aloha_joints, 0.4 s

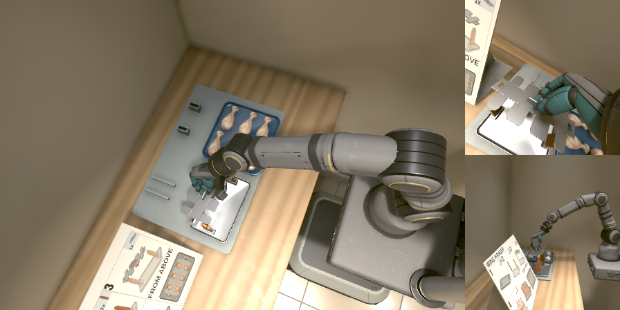R joints -24 19 -16 104 29 28 1, 534 141 151, -11 35 -93, 99 -8 -15, 2, tips 13 33 104, 18 47 105, 3 47 105. Torso joints 576. Base. Camera 329 283 964, 20 -30 -93, -93 -37 -8
[-0.425, 0.334, -0.282, 1.809, 0.505, 0.486, 0.014, 0.02, 0.013, 0.033, 0.104, 0.018, 0.047, 0.105, 0.003, 0.047, 0.105, 0.576, 0.000, 0.000, 0.000]

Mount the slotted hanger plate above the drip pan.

[-0.442, 0.286, -0.289, 1.891, 0.487, 0.472, 0.035, 0.00, 0.014, 0.043, 0.101, 0.018, 0.040, 0.102, 0.003, 0.044, 0.104, 0.576, 0.000, 0.000, 0.000]
